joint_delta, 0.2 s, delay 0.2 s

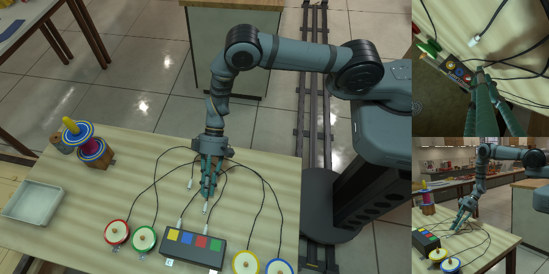R joints -12 4 72 98 72 58 -93, 556 311 43, -4 77 -64, 3 -64 -77, 20. Torso joints 826. Base. Camera 418 604 855, 20 -52 -83, -96 -26 -7

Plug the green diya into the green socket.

R470502538482564493476500 B500500500
